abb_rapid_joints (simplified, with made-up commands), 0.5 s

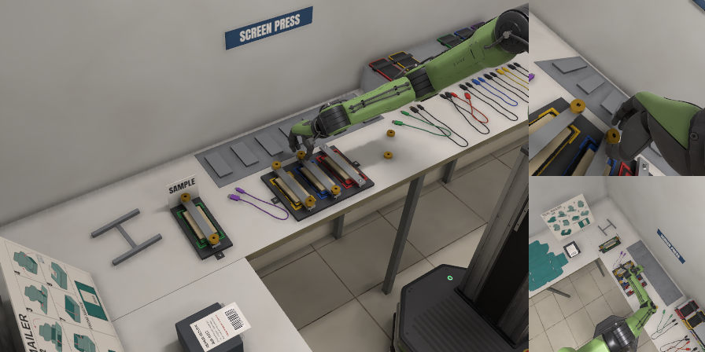R joints 0 40 87 -84 84, 403 -527 58, -3 -5 -100, 11 -99 4, 34, tips 15 22 125, 24 72 126, 6 72 125, -10 41 66. Torso joints 801. Base. Camera 1117 437 1128, -37 -61 -70, -85 52 -1
MoveAbsJ [0.3,39.5,86.7,-84.4,83.7], v10, fine, tool0;
g_MoveTo 34.5;
Set_thumb [15.1,22.2,124.6];
Set_index [23.8,71.6,125.5];
Set_middle [6.0,71.6,125.5];
Set_ring [-9.9,40.7,66.1];
Set_torso [801.2];
Set_base [0.0,0.0,0.0];

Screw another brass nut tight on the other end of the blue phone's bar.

MoveAbsJ [-0.4,39.4,86.2,-82.0,82.7], v20, fine, tool0;
g_MoveTo 23.9;
Set_thumb [14.9,30.5,124.6];
Set_index [23.8,63.1,125.5];
Set_middle [6.0,63.1,125.5];
Set_ring [-9.8,40.7,66.2];
